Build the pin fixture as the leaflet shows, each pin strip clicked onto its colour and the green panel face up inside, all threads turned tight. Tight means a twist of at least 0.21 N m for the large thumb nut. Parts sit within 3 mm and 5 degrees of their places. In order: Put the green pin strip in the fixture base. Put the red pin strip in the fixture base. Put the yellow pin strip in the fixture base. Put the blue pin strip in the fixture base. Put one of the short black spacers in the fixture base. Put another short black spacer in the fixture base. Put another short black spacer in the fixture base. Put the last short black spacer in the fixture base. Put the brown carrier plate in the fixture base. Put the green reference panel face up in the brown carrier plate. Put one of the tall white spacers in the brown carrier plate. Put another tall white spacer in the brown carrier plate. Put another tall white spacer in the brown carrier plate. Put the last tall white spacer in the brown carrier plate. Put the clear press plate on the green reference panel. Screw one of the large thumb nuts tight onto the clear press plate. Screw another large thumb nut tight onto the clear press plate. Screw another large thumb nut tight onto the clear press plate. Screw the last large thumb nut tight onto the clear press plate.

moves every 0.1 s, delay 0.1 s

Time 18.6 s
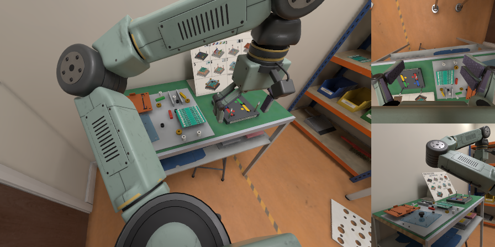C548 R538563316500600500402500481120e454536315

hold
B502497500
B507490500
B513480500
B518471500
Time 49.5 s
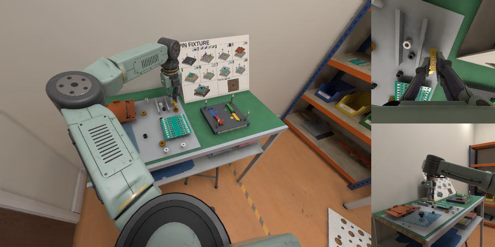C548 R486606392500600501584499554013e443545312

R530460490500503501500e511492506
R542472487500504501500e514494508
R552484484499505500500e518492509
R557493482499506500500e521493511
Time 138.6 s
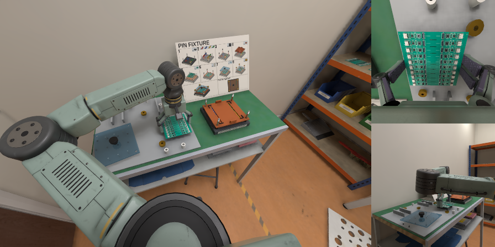C548 R490614352500600500405500469115e422562294

R524458508
R536458512
R547468515
R555481518
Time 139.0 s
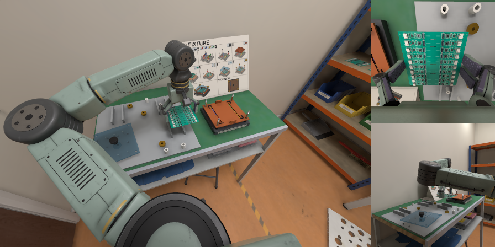C548 R501598356500600500405500469115e432552305

R559493519
R560498520
R560500520
R558501519
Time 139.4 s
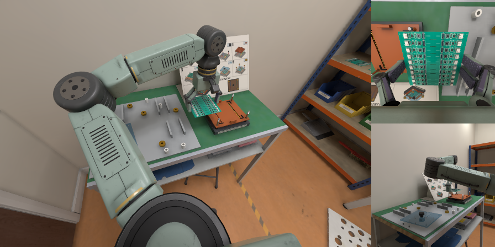C548 R525595364499600499405499469115e452549320

R552506517
R543513514
R529522511
R517529507
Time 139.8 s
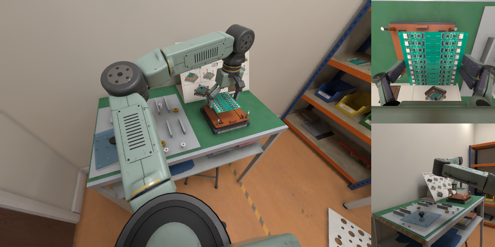C548 R545598370500600500405499469115e468550329

R507529504
R502521501
R500512500
hold
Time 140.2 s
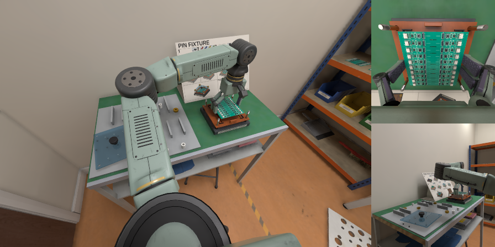C548 R549608372500600500405500469115e468555330

hold
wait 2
R500500500
R500501500
R500503500
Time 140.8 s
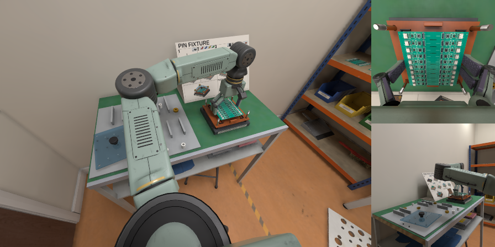C548 R548609372500600500405500469115e468555330

R500506500500501500500
R500508500
R500509500
R500508500
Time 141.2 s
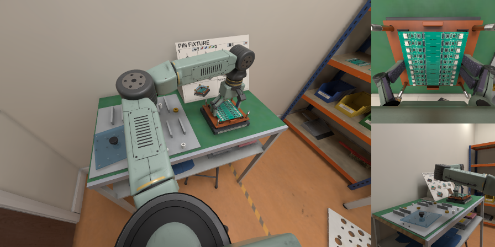C548 R548612372500600500405500470115e468557330

R500506500
hold
hold
R500501500500500500510
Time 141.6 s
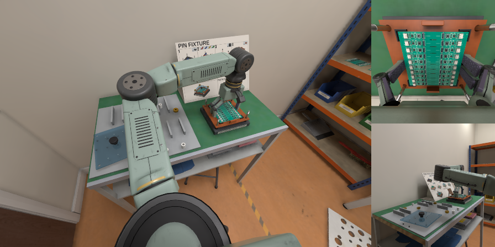C548 R548613372500600500405500470115e468557331

hold
hold
hold
R500496500
